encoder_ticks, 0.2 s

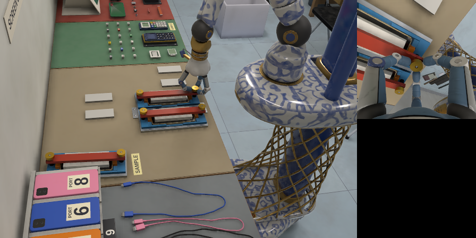R joints 36 30 26 138 -42 19 -150, 357 -61 47, 0 0 -100, -100 4 0, 28, tips 0 -22 133, 20 12 132, -19 11 133. Torso joints 580. Base. Camera 687 1029 892, -18 -73 -66, -98 19 7
2453,2389,2348,3620,1567,2268,345,28,0,-22,133,20,12,132,-19,11,133,580,0,0,2048

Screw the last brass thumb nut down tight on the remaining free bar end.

2480,2398,2376,3620,1525,2278,255,21,0,-20,133,16,10,132,-14,8,133,580,0,0,2048
